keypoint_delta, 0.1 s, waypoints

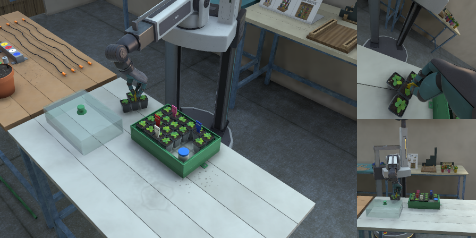R -171 922 1288, -17 98 -8, 90 18 41, 0, tips 16 39 122, 22 51 120, 3 52 123, -13 48 120, -28 50 106. Base. Camera 1852, 1 64 77, 100 -2 0

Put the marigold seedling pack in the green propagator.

R502486497500500500500500500t501517493i499492497m501494497r500501500l500500500 B500500500
